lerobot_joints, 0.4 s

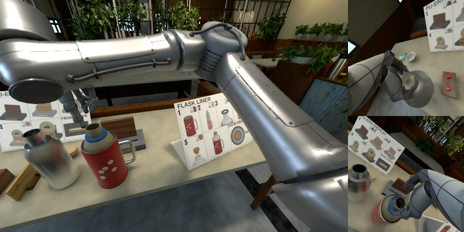R joints 113 25 -69 109 79 -98 107, 526 157 306, 0 0 -100, 100 0 0, 64, tips 12 11 134, 26 91 136, 7 91 135, -11 43 71. L joints 127 116 -126 113 68 -72 68, 503 662 226, -1 0 -100, -70 -71 1, 47, tips 13 -18 134, 26 -82 135, 7 -81 135, -11 -47 60. Torso joints 621. Base. Camera 141 -19 520, 81 -21 -55, -25 -97 0
{"right_j1.pos": 112.9, "right_j2.pos": 25.0, "right_j3.pos": -69.2, "right_j4.pos": 108.5, "right_j5.pos": 79.1, "right_j6.pos": -98.4, "right_j7.pos": 106.6, "right_grip.pos": 62, "right_thumb_x.pos": 12.0, "right_thumb_y.pos": 10.5, "right_thumb_z.pos": 134.1, "right_index_x.pos": 25.7, "right_index_y.pos": 90.7, "right_index_z.pos": 135.5, "right_middle_x.pos": 7.1, "right_middle_y.pos": 90.8, "right_middle_z.pos": 135.3, "right_ring_x.pos": -11.1, "right_ring_y.pos": 43.1, "right_ring_z.pos": 71.2, "left_j1.pos": 126.8, "left_j2.pos": 115.9, "left_j3.pos": -125.5, "left_j4.pos": 113.5, "left_j5.pos": 68.2, "left_j6.pos": -72.3, "left_j7.pos": 67.7, "left_grip.pos": 46, "left_thumb_x.pos": 13.3, "left_thumb_y.pos": -18.3, "left_thumb_z.pos": 133.9, "left_index_x.pos": 25.7, "left_index_y.pos": -82.5, "left_index_z.pos": 135.3, "left_middle_x.pos": 6.8, "left_middle_y.pos": -81.2, "left_middle_z.pos": 135.3, "left_ring_x.pos": -10.7, "left_ring_y.pos": -46.9, "left_ring_z.pos": 60.2, "t1.pos": 621.2, "forward.pos": 0.0, "left.pos": 0.0, "turn_left.pos": 0.0}

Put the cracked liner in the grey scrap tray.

{"right_j1.pos": 112.8, "right_j2.pos": 25.0, "right_j3.pos": -69.3, "right_j4.pos": 108.6, "right_j5.pos": 79.0, "right_j6.pos": -98.4, "right_j7.pos": 106.7, "right_grip.pos": 62, "right_thumb_x.pos": 12.1, "right_thumb_y.pos": 10.0, "right_thumb_z.pos": 134.0, "right_index_x.pos": 25.7, "right_index_y.pos": 90.8, "right_index_z.pos": 135.6, "right_middle_x.pos": 7.0, "right_middle_y.pos": 90.2, "right_middle_z.pos": 135.2, "right_ring_x.pos": -11.1, "right_ring_y.pos": 43.2, "right_ring_z.pos": 70.9, "left_j1.pos": 108.3, "left_j2.pos": 115.6, "left_j3.pos": -124.6, "left_j4.pos": 110.8, "left_j5.pos": 64.1, "left_j6.pos": -50.3, "left_j7.pos": 64.1, "left_grip.pos": 31, "left_thumb_x.pos": 12.3, "left_thumb_y.pos": -51.3, "left_thumb_z.pos": 124.9, "left_index_x.pos": 23.8, "left_index_y.pos": -65.0, "left_index_z.pos": 132.3, "left_middle_x.pos": 5.9, "left_middle_y.pos": -64.6, "left_middle_z.pos": 130.2, "left_ring_x.pos": -10.7, "left_ring_y.pos": -46.3, "left_ring_z.pos": 60.5, "t1.pos": 622.3, "forward.pos": 0.0, "left.pos": -0.1, "turn_left.pos": 0.0}
